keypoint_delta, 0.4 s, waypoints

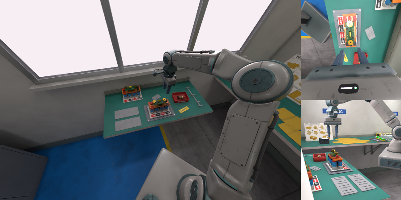R 108 474 493, 0 100 0, -29 0 96, 42. Base. Head 32 50. Camera 694, 0 76 65, 100 0 0

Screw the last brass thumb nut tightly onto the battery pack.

R500499500500499500500500500 B500500500
